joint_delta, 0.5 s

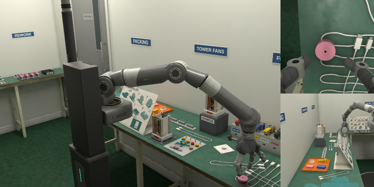R joints 57 72 -5 54 -12 64 -80, 431 -619 79, 0 0 -100, 100 1 0, 63, tips 0 -44 176, 30 125 157, 0 42 178, -30 124 157. Torso joints 864. Base. Camera -709 -1259 881, 59 75 -31, 78 -63 -4

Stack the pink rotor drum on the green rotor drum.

R503517503506507472507499t500500500i500500500m500501500r500500501 B500500500
